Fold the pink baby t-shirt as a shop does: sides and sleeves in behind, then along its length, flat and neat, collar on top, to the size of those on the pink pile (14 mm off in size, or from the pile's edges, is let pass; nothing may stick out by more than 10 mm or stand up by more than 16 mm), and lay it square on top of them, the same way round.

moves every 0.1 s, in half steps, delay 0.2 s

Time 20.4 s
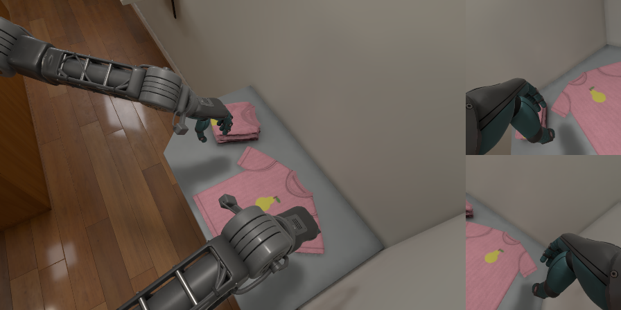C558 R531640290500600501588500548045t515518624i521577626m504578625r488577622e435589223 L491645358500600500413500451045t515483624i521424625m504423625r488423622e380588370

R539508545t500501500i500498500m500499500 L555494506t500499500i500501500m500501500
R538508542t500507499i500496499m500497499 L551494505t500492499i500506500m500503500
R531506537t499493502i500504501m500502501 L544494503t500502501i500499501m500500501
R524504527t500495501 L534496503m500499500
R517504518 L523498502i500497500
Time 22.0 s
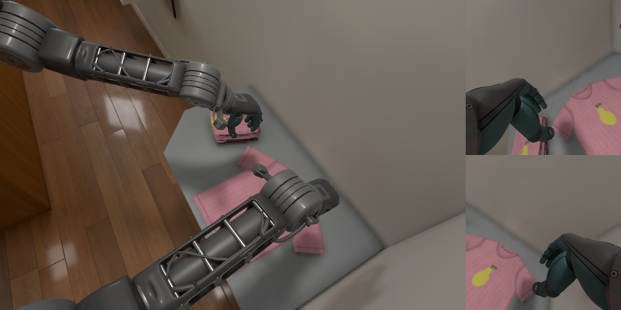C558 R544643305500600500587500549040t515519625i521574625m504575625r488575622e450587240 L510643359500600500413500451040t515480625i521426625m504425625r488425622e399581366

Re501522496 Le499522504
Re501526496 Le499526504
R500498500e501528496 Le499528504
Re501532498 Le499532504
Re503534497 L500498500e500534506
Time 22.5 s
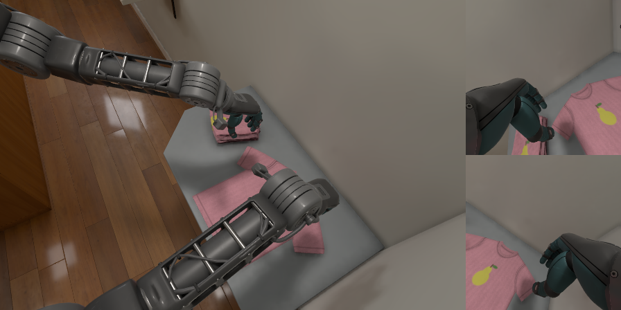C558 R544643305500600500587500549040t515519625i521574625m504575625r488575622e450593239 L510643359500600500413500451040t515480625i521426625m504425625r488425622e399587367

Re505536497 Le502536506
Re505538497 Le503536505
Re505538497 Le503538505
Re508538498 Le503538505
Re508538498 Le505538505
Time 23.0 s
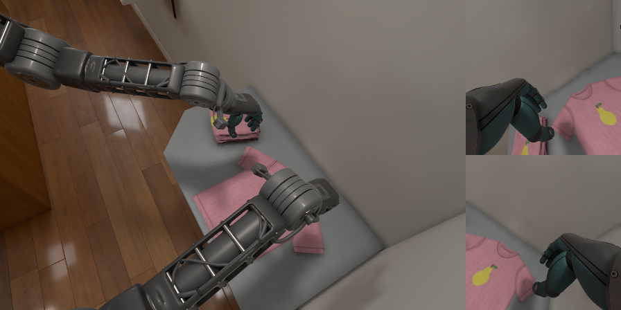C558 R544642305500600500587500549040t515519625i521574625m504575625r488575622e451602238 L510642359500600500413500451040t515480625i521426625m504425625r488425622e399596369

Re508538500 Le505538505
Re508538500 Le507536504
Re511536501 Le507536504
Re511536501 Le509536504
Re511536503 Le509536504
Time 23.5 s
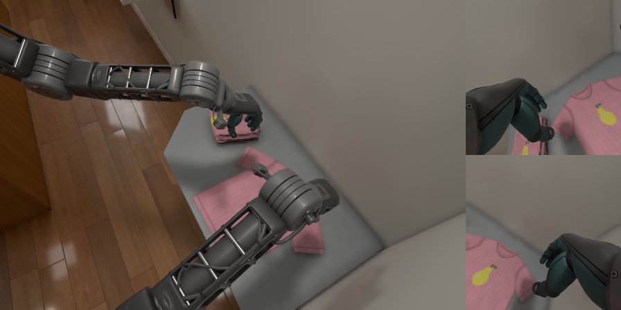C558 R544642305500600500587500549040t515519625i521574625m504575625r488575622e453612238 L509642359500600500413500451040t515480625i521426625m504425625r488425622e400606370

Re511536503 L502500499e509534504
Re513536503 Le511534503
R502500499e513536503 Le511534503
Re514536505 Le511534503
Re514534505 L500500500e511534503
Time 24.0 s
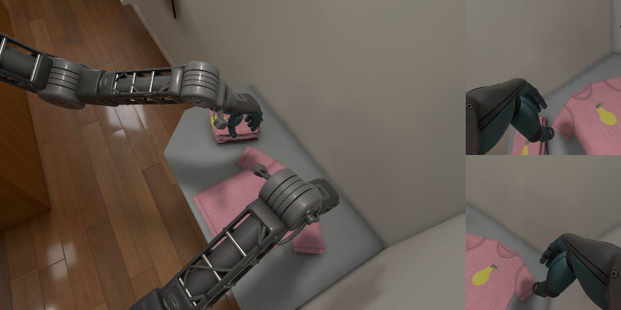C558 R544642305500600500587500549040t515519625i521574625m504575625r488575622e456622239 L510642359500600500413500451040t515480625i521426625m504425625r488425622e402615371

Re514534505 Le511534501
R500500500e516534504 Le513532501
Re516534504 Le513532503
Re516532506 Le513530503
Re512526507 Le511524501
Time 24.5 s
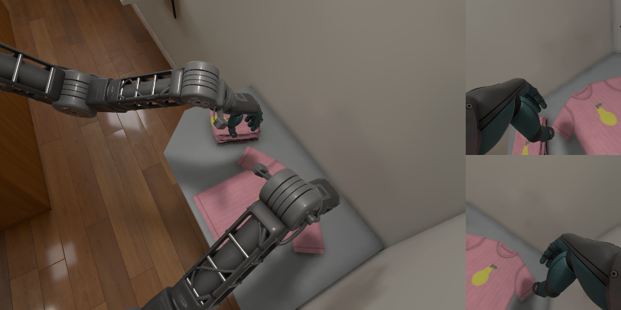C558 R544642305500600500587500549040t515519625i521574625m504575625r488575622e460631240 L510642359500600500413500451040t515480625i521426625m504425625r488425622e405624372

Re509520504 Le509518502
R501500502e509516504 L500502500e507514502
Re507514502 Le506514500
R500502500
Re502508501 Le504508501
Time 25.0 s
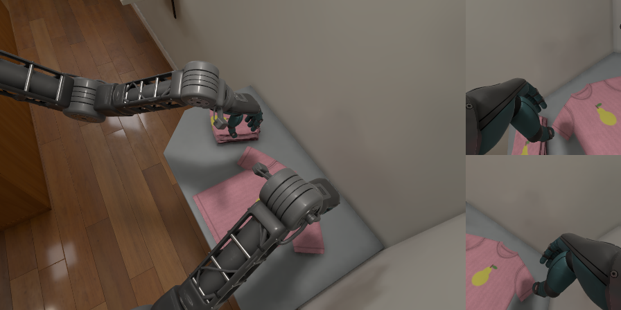C558 R544642305500600500587500549040t515519625i521574625m504575625r488575622e463637241 L509643359500600500413500451040t515480625i521426625m504425625r488425622e408630372

R502502499
hold
hold
hold
L500504500
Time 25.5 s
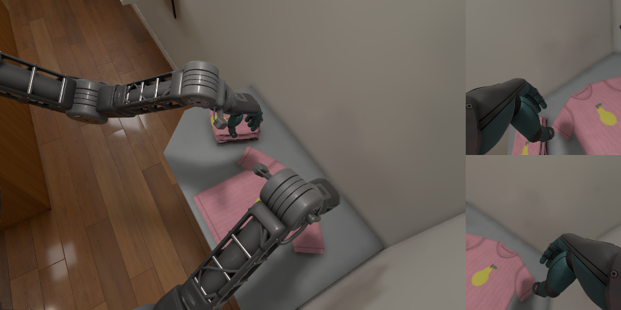C558 R544642305500600500587500549040t515519625i521574625m504575625r488575622e464639242 L510642359500600500413500451040t515480625i521426625m504425625r488425622e409632372

R500508500e499510498 L500510500e500508500
R500520500e499522498 L500520500e500520500
R498534501e500536500 L500534500e500534500
R498544501e498544499 L500544500e500542500
R500554500e495548497 L500554500e496548499
R502554499e495546497 L500552500e496546499
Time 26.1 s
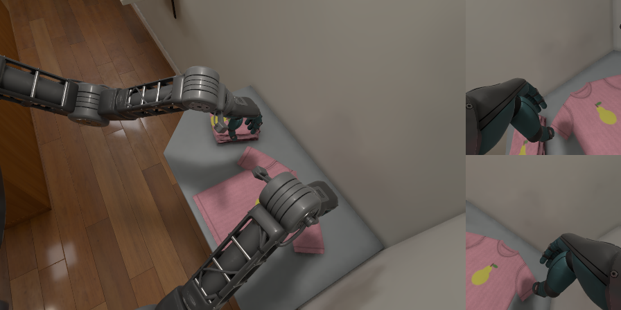C558 R544647305500600500587500549040t515519625i521574625m504575625r488575622e464643241 L510647359500600500413500451040t515480625i521426625m504425625r488425622e408636372

R500548500e498544499 L500546500e498544499
R500542500e498542501 L500542500e500542500
R500540500e500542500 L500542500e500542500
R500540500e500542500 L500540500e500542500
R500540500e500542500 L500540500e500542500
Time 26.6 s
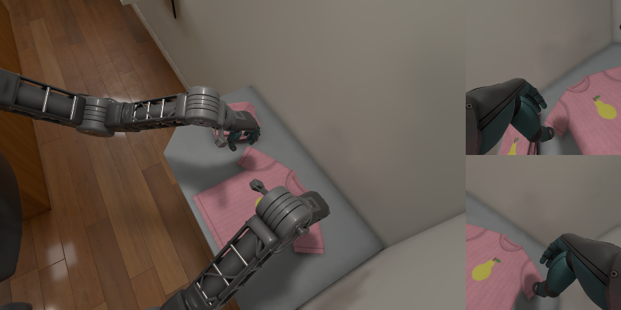C558 R544660305500600500587500549040t515519625i521574625m504575625r488575622e463655241 L510660359500600500413500451040t515480625i521426625m504425625r488425622e408648372

R500542500e499542498 L500540500e500542500
R500542500e499542498 L500540500e500542500
R500540500e500542500 L500540500e500542500
R500538500e500542500 L500540500e501540502
R500532500e502540501 L501534502e502538501
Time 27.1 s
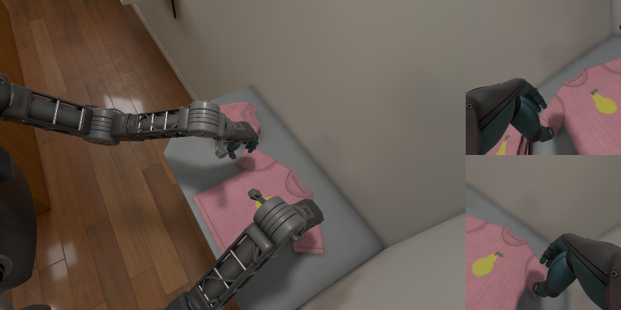C558 R544671305500600500587500549040t515519625i521574625m504575625r488575622e463666241 L510671359500600500413500451040t515480625i521426625m504425625r488425622e408659372

R500522500e504532501 L501522502e504530501
hold
hold
hold
hold
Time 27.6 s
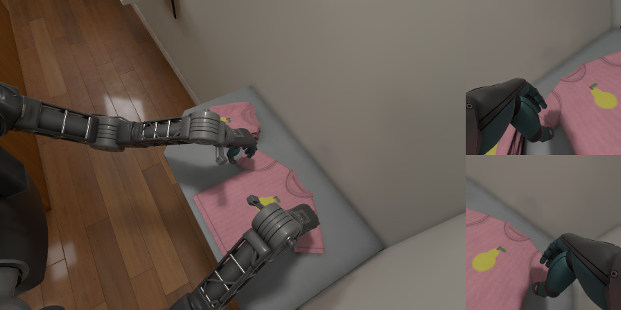C558 R544678305500600500587500549040t515519625i521574625m504575625r488575622e464674242 L510678359500600500413500451040t515480625i521426625m504425625r488425622e409667372

hold
R507502504 L506504500
R515504509 L518504504e512486513
R527508518 L536506509e524468527
R538514525 L550510516e531456531
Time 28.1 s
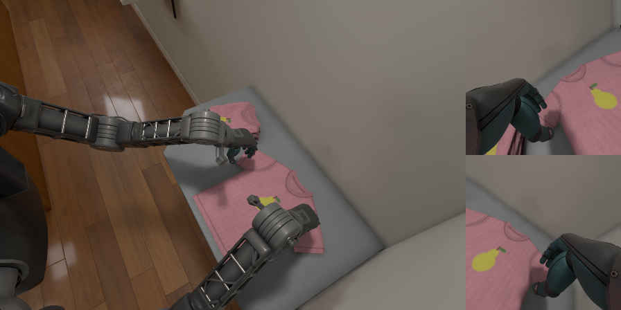C558 R544678305500600500587500549040t515519625i521574625m504575625r488575622e464674242 L510678359500600500413500451040t515480625i521426625m504425625r488425622e409667372

R545518529 L558518518e535460514
R547522529 L560522517e534466497
R545526527 L557526514e532462498
R543528528 L556528516e533452508
R541530528 L553530521e533450508
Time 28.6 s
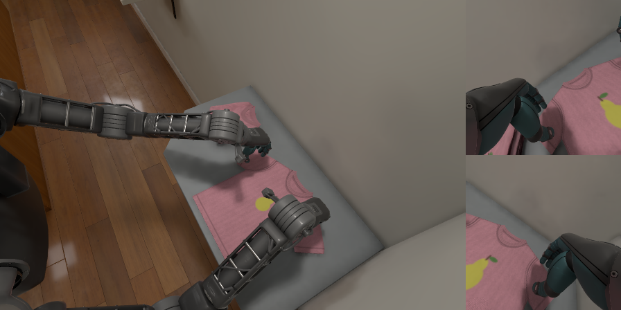C558 R554681312499600500587501549040t515519625i521574625m504575625r488575622e469670248 L523681363499600500413499451040t515481625i521426625m504425625r488425622e417657376

R540532525 L551532520e533448501
R536536519 L546536517e533452491
R531536516 L540536516e528460482
R520528513 L528528511e520472482
R510518508 L515518509e514482490
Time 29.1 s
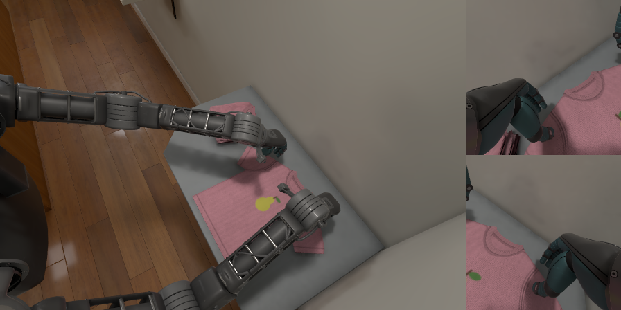C558 R565690318499600500587501549040t515519625i521574625m504575625r488575622e474665255 L536690367499600500413499451040t515481625i521426625m504425625r488425622e426644376

R505510503 L505510505
hold
hold
hold
R500506500 L499508498
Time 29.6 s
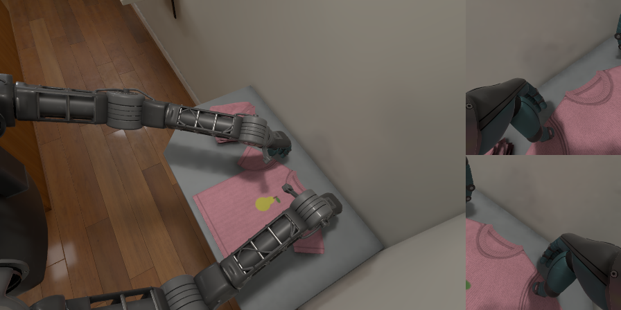C558 R568694320500600500587500549040t515519625i521574625m504575625r488575622e475663257 L541694369500600500413500451040t515481625i521426625m504425625r488425622e429640374

R498512499 L499514498
R498514499 L498516499e501498502
R498512499 L498516499e502496506
R500512500 L498514501e501496504
R498512501 L498514499e501498502
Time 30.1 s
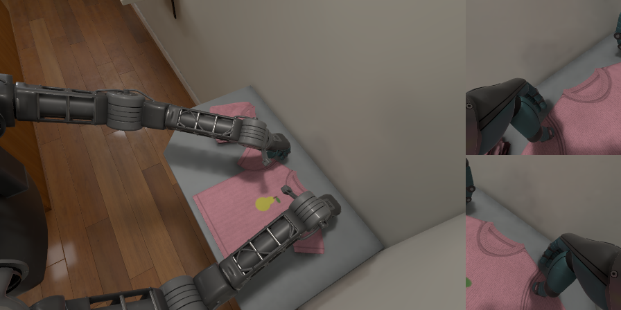C558 R568696320500600500587500549040t515519625i521574625m504575625r488575622e474664257 L540697369500600500413500451040t515481625i521426625m504425625r488425622e429640373

R498510499 L498512499e501498502
R498510499 L498510501e501498502
L498508501e501496504
R499506498 Le501496504
hold
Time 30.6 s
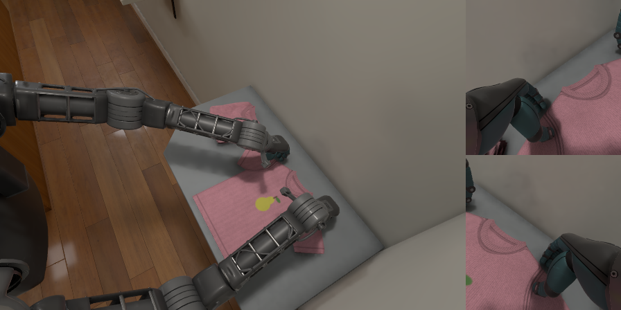C558 R568698320500600500587500549040t515519624i521574625m504575625r488575622e474665256 L540699369500600500413500451040t515481625i521426625m504425625r488425622e429639374

L498510499
Rt499501500
hold
Rt499506500i500495500m500495500r500495500 Lt500494500i500505500m500505500r500505500
L496508499502500499500
Rt500506500i500495500m500495500r500495500 Li500505500m500505500r500505500
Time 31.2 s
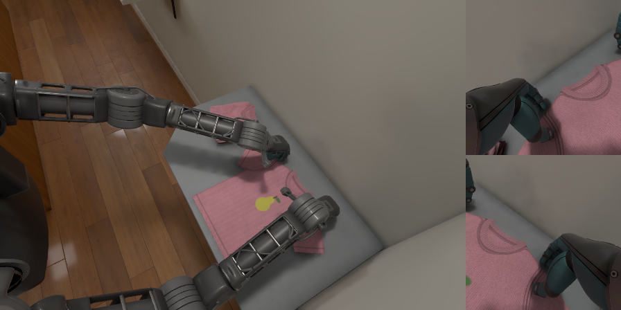C558 R568698320500600500587500549041t515518625i521574625m504575625r488575622e474665256 L540699369500600500413499451041t515481624i521426625m504425625r488425622e430638374

Rt500506500i500494500m500495500r500494500 Lt501494500i500505500m500505500r500505500
Rm500495500 Lt501494500i500505500m500505500r500505500
Rt500506500i500494500m500495500r500494500 Li500505500m500505500r500505500
Rt500507500i500494500m500495500r500494500 Lt501493500i500505500m500505500r500505500
Ri500494500m500495500r500494500 Li500505500m500505500r500505500
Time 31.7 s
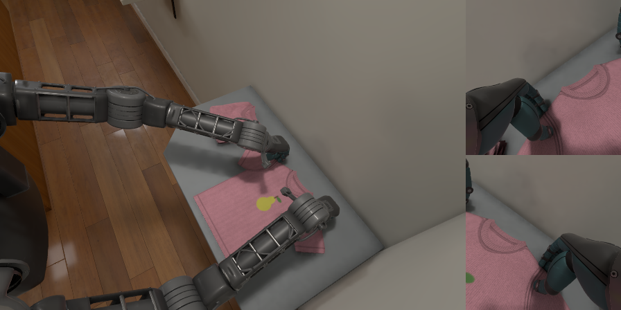C558 R568698320500600500587500549029t515523625i521567626m504568625r488567622e474665256 L540699369500600500413500452030t514478625i521433625m504432625r488432622e430638375

Rt500507500i500494500m500495500r500494500 Lt501493500i500506500m500505500r500505500
Rt500508499i500494500m500495500r500494500 Lt501492499i500506500m500505500r500505500
Rt500508499i500494500m500495500r500494500 Lt501492499i500506500m500505500r500505500
Rt500508499i500493499m500494499r500494500 Lt500492499i500506500m500505500r500506500
Ri500493499m500494500r500494500 Li500506500m500505500r500506500
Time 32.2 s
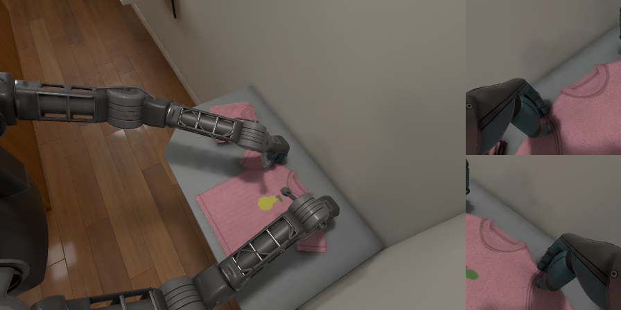C558 R568698320500600500587500549012t515531625i521557626m504559626r488557622e474665256 L540699369500600500413500452016t515472625i521442626m504441625r488441622e430638375

Rt501506500i500494499m500495500r500494500 Lt500494500i500507499m500505500r500506500
Rt500501500i500494499m500495500r500495499 Lt500494500i500507498m500505500r500506500
Rm500494499 Lt500498500m500506500r500505500
Rt501510497i499494498m500497498 Lt501492498i500504499m500502499
Rt502523492i498488495m501495496 Lt502479493i499511496m500505497
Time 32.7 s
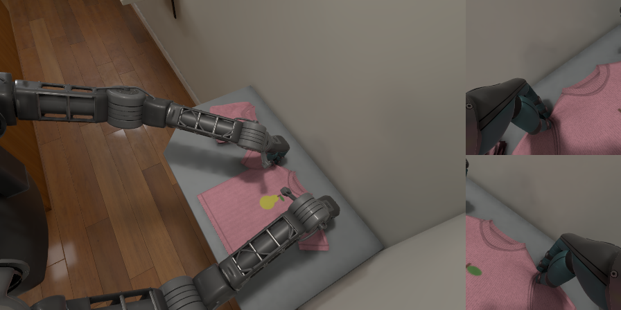C558 R568698320500600500587500549001t515535625i521551626m504552626r487548622e474665256 L540699369500600500413500452002t514466625i521450625m504448626r487450622e429638375

Rt504533486i497482492m501492495 Lt504469487i498517492m501508495
Rt504535484i498480491 Lt504465484i497518491m501510494
L496510501i497518491e501496502
Rm501489495 Le501494504
hold
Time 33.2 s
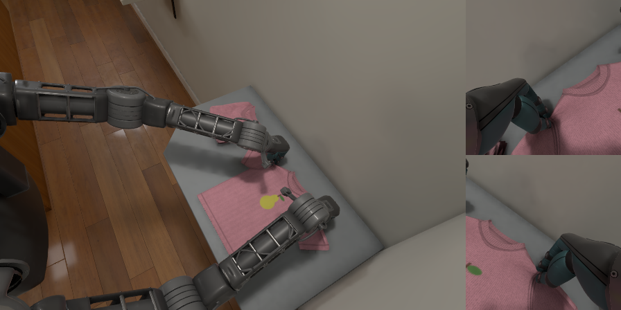C558 R568698320500600500587500549000t515536625i522550625m504552626r487547621e474665256 L540699369500600500413500452000t515465625i521451625m505451625r487453622e429638375

hold
hold
hold
Le501494504
hold
hold
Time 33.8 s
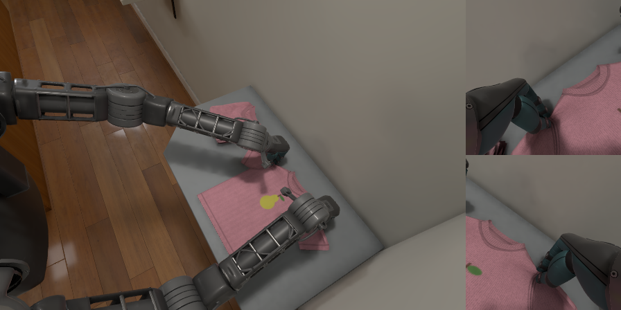C558 R568698320500600500587500549000t515536625i521550625m506552626r487547621e474665256 L540699369500600500413500452000t515465625i521451625m504451625r488453622e430637375

L496508501e501494504
Le501492504
hold
hold
hold
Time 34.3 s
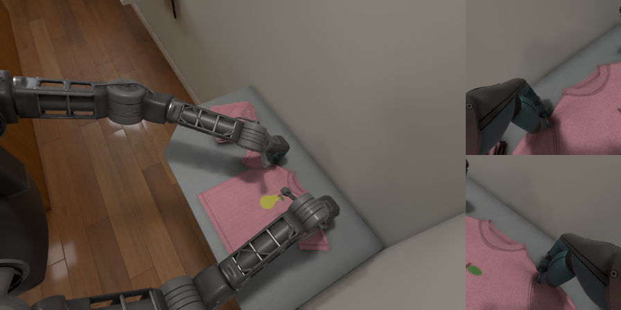C558 R568698320500600500587500549000t515536625i521550625m506552626r487547621e474665256 L540699369500600500413500452000t515464625i521451625m504451625r488453622e430634376

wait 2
R496502499 L496504501
R496498499502500499500 L496500501
R495490497501500498500 L494490500501500498500e499490519
R497478497501500496500 L494480500e496488524
R498466499501500496500 L496468499501500496500
R498458499503500495500 L497460497503500495500
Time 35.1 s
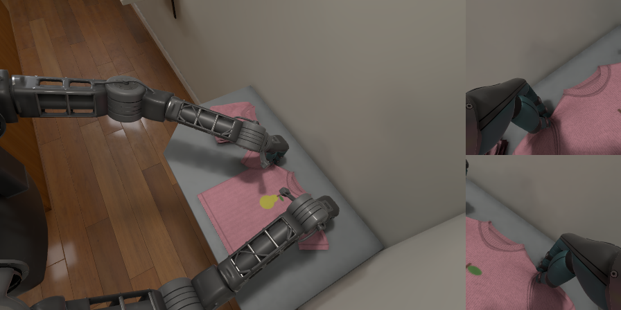C558 R567697320501600501587499549000t515536625i521550625m506552626r487547621e473665256 L539698369501600501413501451000t514464625i521451625m504452624r488453622e430633378

R495452497503500495500 L495452495503500495500
R493450496503500495500 L493450496503500495500
R495452497503500495500 L493452498503500495500
R495458497503500495500 L495458497503500495500
R497468497 L497468497
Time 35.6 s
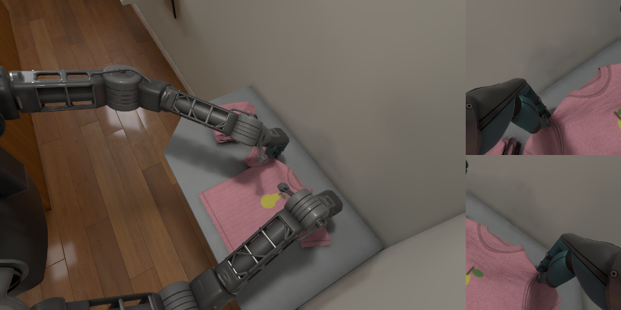C558 R566685319506600503587494549000t515536625i521550625m506552626r487547621e473666254 L538686368505600503413506451000t514463625i521451625m504452624r488453622e428630385

R498480499502500499500 L498480499
R500490500
L500498500
hold
hold
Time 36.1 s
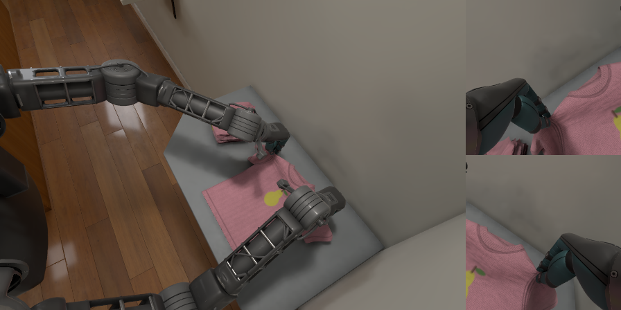C558 R565679319507600504587491548000t515536625i521550625m506552626r487547621e474665253 L537680368507600504413508452000t514463625i521451625m504452624r488453622e427628388

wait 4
R500496500 L500494500e501490502
R500486500e500488500 L500486500e501482502
R500474500e500476500 L500474500e501474502
R502466499e498466501 L500468500e500466500
R500458500e500458500 L500458500e500458500
R500450500e502456499 L500450500e501454502
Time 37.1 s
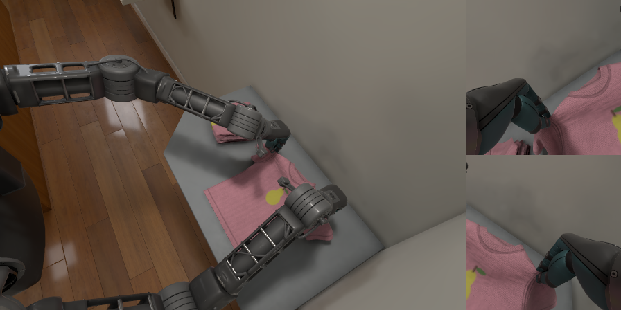C558 R565676319507600504587491548000t515536625i521550625m506552626r487547621e474663253 L537677367507600504413508452000t514463625i521451625m504452624r488453622e427625388

R500448500e502456499 L500448500e501456502
R502454499e500458500 L501454502502500499500e501458502
R500458500e500460500 L501460502e500458500
R500462500e498462499 L500462500e500460500
R500460500e499460498 L500460500e500460500
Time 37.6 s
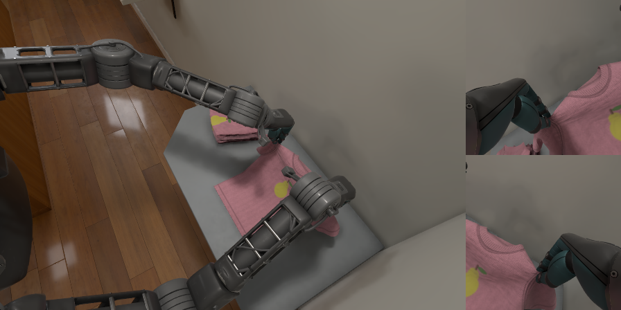C558 R565663319507600504587491548000t515536625i521550625m506552626r487547621e474651254 L537664368507600505413509452000t514463625i521451625m504452624r488453622e427614389

R500462500e499460498 L500460500e500460500
R500462500e498460501 L500462500e500460500
R500460500e498460501 L500460500e500460500
R500460500e500460500 L500460500e500460500
R500460500e499460498 L500460500e500460500
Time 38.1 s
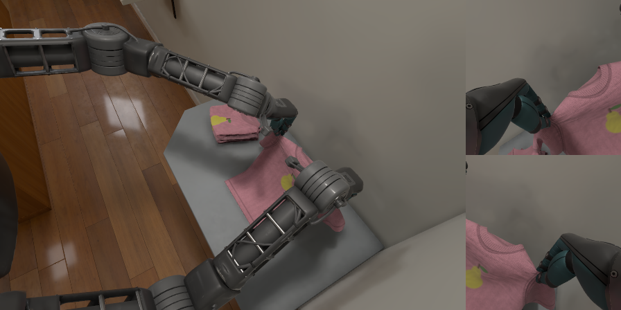C558 R565652319507600504587491548000t515536625i521550625m506552626r487547621e474641254 L537654368507600505413509452000t514463625i521451625m504452624r488453622e428603389

R500458500e500458500 L500458500e498460501
R500456500e500458500 L500456500e498458501
R500460500e500460500 L500460500e500458500
R500460500e500460500 L500460500e500460500
R500460500e500460500 L500460500e500460500
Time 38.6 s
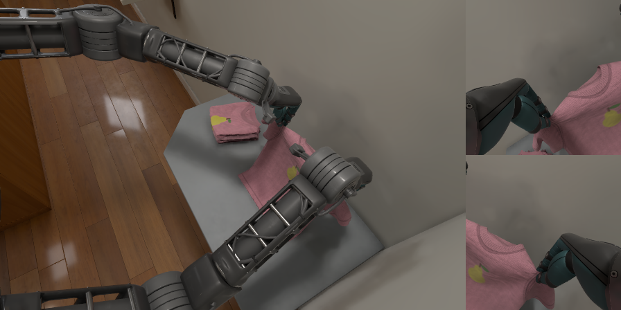C558 R565641319507600504587491548000t515536625i521550625m506552626r487547621e474630254 L537642367507600505413509452000t514463625i521451625m504452624r488453622e427592389

R502460499e500460500 L500460500e500460500
R502462499e499460498 L500462500e500460500
R500462500e498460499 L500462500e500460500
R500458500e498460501 L500460500e500460500
R500458500e500460500 L500458500e500460500
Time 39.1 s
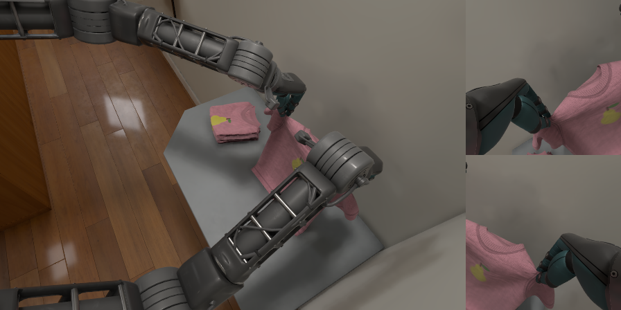C558 R565630319507600504587491548000t515536625i521550625m506552626r487547621e474619254 L537632367507600505413509452000t514463625i521451625m504452624r488453622e428581389

R500462500e499460498 L500462500e500460500
R500470500e495462497 L500470500e500462500
R500480500e496470499 L500480500e499472498
R500490500e498486499 L500490500
hold
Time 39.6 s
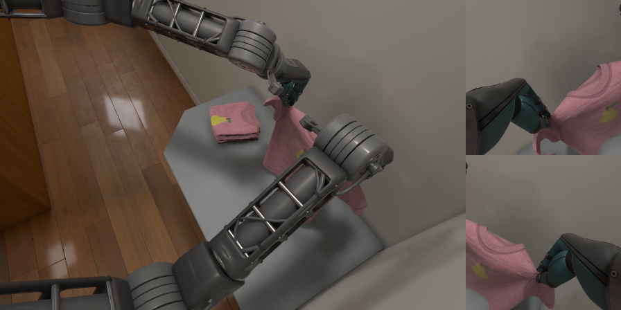C558 R565621319507600504587491548000t515536625i521550625m506552626r487547621e474609253 L538622368507600505413509452000t514463625i521451625m504452624r488453622e427571388

hold
hold
hold
hold
hold
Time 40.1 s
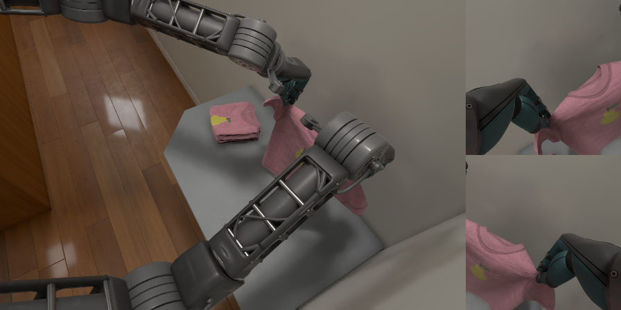C558 R565620319507600504587491548000t515536625i521550625m506552626r487547621e474607253 L538622367507600505413509452000t514463625i521451625m504452624r488453622e428569388

hold
hold
hold
hold
hold
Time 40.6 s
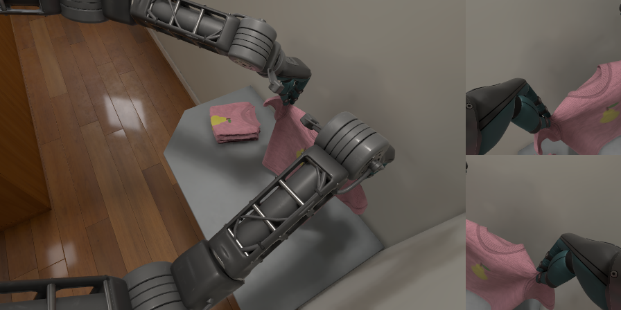C558 R565620319507600504587491548000t515536625i521550625m506552626r487547621e474607253 L538622367507600505413509452000t514463625i521451625m504452624r488453622e427569388

hold
hold
hold
hold
hold
hold
